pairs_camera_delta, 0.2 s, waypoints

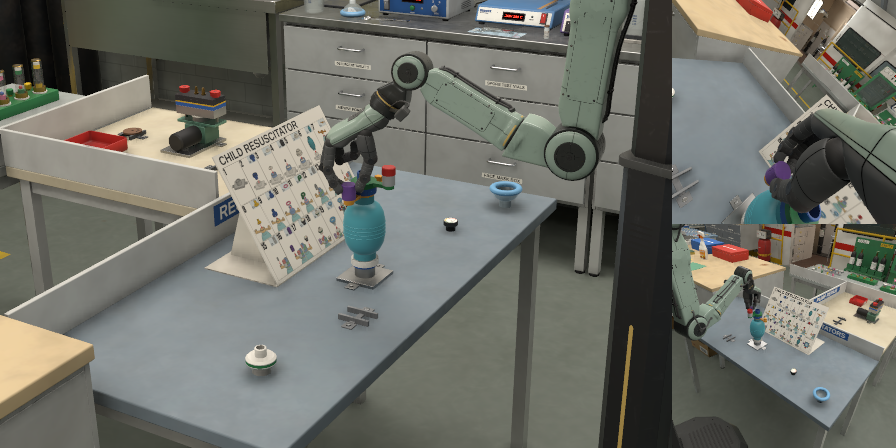R 27 -80 2146, 2 92 38, -99 -3 13, 19, tips 20 38 148, 31 77 149, 7 74 149, -14 50 70. Base. Camera 994, -2 -92 -39

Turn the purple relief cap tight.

position x=+0 y=+0 z=-1 rotation rx=+0.8 ry=+14.3 rz=+6.0 grip=-14 thumb thumb_x=+2 thumb_y=+17 thumb_z=-5 index index_x=-1 index_y=-9 index_z=-3 middle middle_x=+0 middle_y=-7 middle_z=-2 ring ring_x=+0 ring_y=+1 ring_z=-2 | base forward=+0 left=+0 turn_left=+0.0
